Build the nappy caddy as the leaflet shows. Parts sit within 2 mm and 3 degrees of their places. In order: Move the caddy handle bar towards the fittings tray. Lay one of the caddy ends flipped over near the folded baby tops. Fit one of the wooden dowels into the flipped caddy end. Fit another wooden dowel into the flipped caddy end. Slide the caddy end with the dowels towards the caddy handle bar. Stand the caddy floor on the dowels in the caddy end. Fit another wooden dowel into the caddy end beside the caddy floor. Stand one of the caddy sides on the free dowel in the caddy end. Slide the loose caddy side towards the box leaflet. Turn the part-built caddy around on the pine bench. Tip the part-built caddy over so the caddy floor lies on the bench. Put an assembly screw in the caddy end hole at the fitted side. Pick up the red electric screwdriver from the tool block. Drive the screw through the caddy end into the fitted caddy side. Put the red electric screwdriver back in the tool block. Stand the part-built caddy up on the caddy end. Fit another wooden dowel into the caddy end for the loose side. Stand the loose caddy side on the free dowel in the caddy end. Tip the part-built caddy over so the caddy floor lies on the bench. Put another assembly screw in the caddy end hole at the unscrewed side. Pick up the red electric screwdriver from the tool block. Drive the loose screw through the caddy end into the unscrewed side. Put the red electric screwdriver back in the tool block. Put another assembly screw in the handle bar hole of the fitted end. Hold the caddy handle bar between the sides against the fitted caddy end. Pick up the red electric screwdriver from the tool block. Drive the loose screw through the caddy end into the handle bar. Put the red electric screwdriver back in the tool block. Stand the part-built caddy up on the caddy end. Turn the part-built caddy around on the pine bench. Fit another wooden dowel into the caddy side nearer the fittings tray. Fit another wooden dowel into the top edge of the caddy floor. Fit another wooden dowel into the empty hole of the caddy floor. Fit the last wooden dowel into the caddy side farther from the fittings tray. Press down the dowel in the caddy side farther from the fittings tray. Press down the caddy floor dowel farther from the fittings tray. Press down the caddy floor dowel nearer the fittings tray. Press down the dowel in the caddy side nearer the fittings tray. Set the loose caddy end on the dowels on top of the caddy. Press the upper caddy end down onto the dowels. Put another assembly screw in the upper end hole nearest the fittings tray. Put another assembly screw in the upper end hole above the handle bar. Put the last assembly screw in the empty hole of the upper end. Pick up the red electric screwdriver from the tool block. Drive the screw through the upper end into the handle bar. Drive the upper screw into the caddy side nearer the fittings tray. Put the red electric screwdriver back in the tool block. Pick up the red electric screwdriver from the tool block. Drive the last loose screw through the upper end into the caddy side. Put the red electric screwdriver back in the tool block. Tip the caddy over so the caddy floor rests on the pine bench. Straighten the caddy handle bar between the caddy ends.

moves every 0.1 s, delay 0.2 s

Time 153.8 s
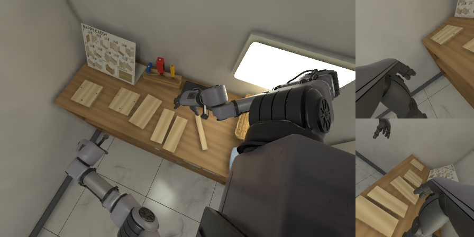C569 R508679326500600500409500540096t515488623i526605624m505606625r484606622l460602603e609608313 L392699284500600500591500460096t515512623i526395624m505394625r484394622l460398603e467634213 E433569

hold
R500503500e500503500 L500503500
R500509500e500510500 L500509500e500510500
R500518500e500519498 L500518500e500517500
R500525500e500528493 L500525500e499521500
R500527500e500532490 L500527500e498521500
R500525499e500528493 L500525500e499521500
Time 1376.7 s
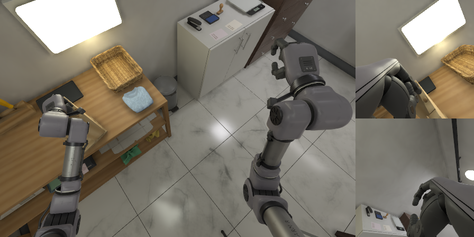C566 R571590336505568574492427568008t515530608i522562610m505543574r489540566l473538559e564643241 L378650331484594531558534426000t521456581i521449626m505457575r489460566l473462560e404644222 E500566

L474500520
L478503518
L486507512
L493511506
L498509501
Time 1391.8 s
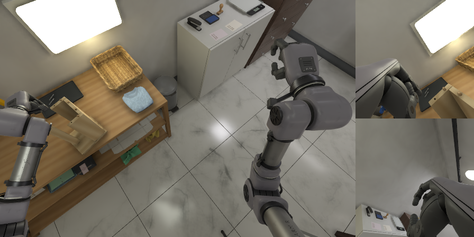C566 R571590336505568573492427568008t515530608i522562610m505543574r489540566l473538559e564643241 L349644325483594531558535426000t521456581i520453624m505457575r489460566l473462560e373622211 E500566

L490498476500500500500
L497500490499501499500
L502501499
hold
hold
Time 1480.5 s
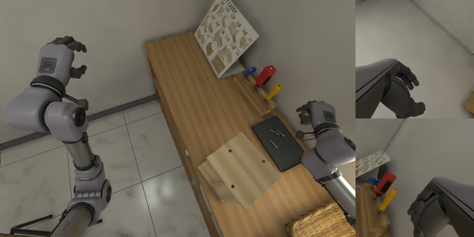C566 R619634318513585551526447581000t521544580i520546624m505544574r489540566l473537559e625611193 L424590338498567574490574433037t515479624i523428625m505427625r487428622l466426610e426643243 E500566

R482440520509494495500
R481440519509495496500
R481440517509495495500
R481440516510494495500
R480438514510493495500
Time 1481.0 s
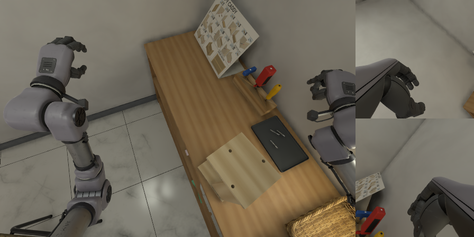C566 R610603329514575565514434574000t521544580i520546624m505544574r489540566l473537559e622616207 L424590338498567574490574433037t515479624i523428625m505427625r487428622l466426610e427643243 E500566

R481439512510494495500
R480438510510494495500
R479438509511494495500
R479438506511493494500
R479438504511493494500
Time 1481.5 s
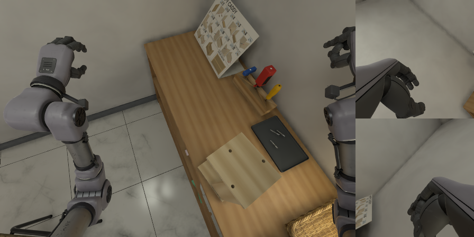C566 R600571335512561578499421562000t521544580i520546624m505544574r489540566l473537559e612621230 L424590338498567574490574433037t515479624i523428625m505427625r487428622l466426610e427643243 E500566

R479437501511493494500
R479440499511493495500
R480444496511494495500
R482451495509494495500
R485461494507495496500
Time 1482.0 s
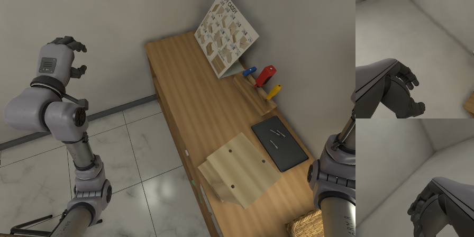C566 R589539336507544589484412545000t521544580i520546624m505544574r489540566l473537559e600614254 L424590338498567574490574433037t515479624i523428625m505427625r487428622l466426610e427643243 E500566

R489472494506496497500
R494486495
hold
R500500500
hold
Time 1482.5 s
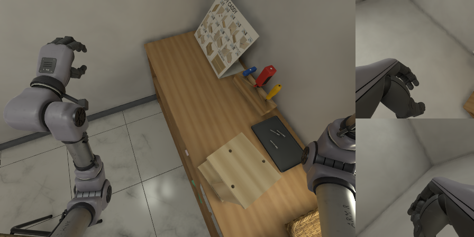C566 R584526334504537593477410537000t521544580i520546624m505544574r489540566l473537559e597608261 L424590338498567574490574433037t515479624i523428625m505427625r487428622l466426610e426643243 E500566

B499500501
B497498510
B492494527
B487489546
B483486558
B482485563
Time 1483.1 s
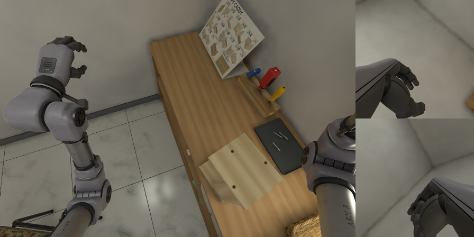C566 R584526334504537593477410537000t521544580i520546624m505544574r489540566l473537559e597609261 L424590338498567574490574433037t515479624i523428625m505427625r487428622l466426610e426643243 E500566

B484486558
B487488547
B492493529
hold
hold
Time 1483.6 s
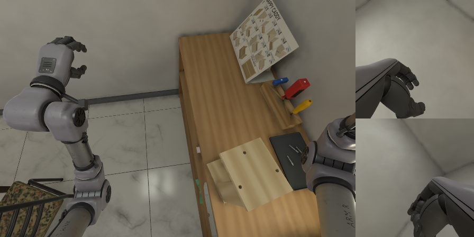C566 R584526334504537593477410537000t521544580i520546624m505544574r489540566l473537559e596609261 L424590338498567574490574433037t515479624i523428625m505427625r487428622l466426610e426643243 E500566

hold
hold
hold
hold
hold
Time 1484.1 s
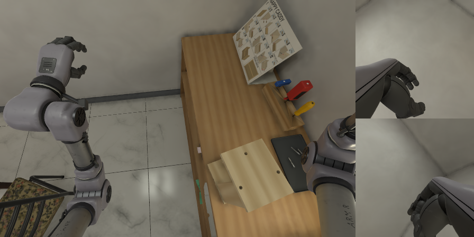C566 R584526334504537593477410537000t521544580i520546624m505544574r489540566l473537559e597609261 L424590338498567574490574433037t515479624i523428625m505427625r487428622l466426610e426643243 E500566

Rt500501505i501507502
Rt499497522i502524505
Rt496476541i504544504
Rt495453538i505549500
Rt496450522i504540496
Rt498465504i502523495
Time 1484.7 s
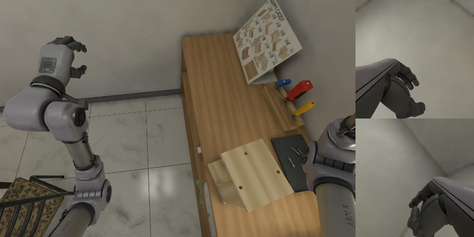C566 R584526334504537593477410537023t518525619i524582629m505544574r489540566l473537559e597609261 L424590338498567574490574433037t515479624i523428625m505427625r487428622l466426610e426643243 E500566

Rt499484499
Rt499493498
Rt500497499
hold
R501501500t500505502i500501500
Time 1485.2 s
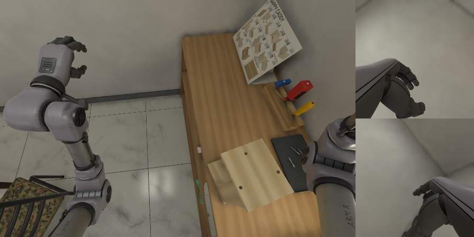C566 R584526334504537593477410537069t515488623i525601626m505544574r489540566l473537559e597609261 L424590338498567574490574433037t515479624i523428625m505427625r487428622l466426610e426643243 E500566

R507510496496503501500t500508502i500498500
R516523491490506502500t500511502i500494500
R524537486485510505500t500511500i499491499
R530547484482513507500t500509500i499490498
R530552484481515509500i499490494
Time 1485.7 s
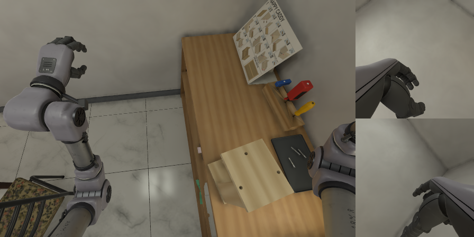C566 R590535331509548587484414548055t515499626i525595626m505544574r489540566l473537559e604610254 L424590338498567574490574433037t515479624i523428625m505427625r487428622l466426610e426643243 E500566

R529553485481516510500t499502496i499490490
R528554486482517511500t500505492i500490486
R527556487483518512500t500508488i499491489
R526558489485518513500t500510486i499491494
R525559490486518514500t500510490i499490498
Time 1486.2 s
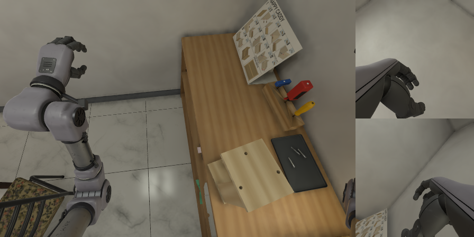C566 R605564322519574564516433573036t515509618i524577611m505544574r489540566l473537559e618610233 L424590338498567574490574433037t515479624i523428625m505427625r487428622l466426610e426643243 E500566

R525559490488519514500t500510495i499489500
R524559490489519513500t500510499i499490500
R523560490490519513500t500510500i499495500
R522559489491518512500t500510500i500496500
R522561486491519512500t501501499i500496498m500500499r500500499
